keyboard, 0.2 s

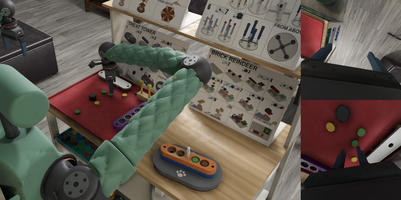R -184 928 1303, 0 100 -1, -15 1 99, 34. L -640 763 1385, 0 100 0, -86 0 52, 110. Camera 989, 1 61 79, 100 -1 0

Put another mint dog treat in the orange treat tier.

R> a9 f3 w12
